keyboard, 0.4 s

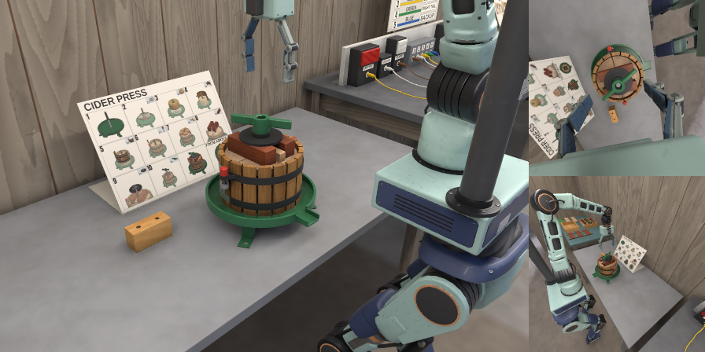R 11 298 1008, 1 100 1, 71 0 -71, 110. Base. Camera 671, 0 49 87, 100 -1 0

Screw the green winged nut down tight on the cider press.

esc
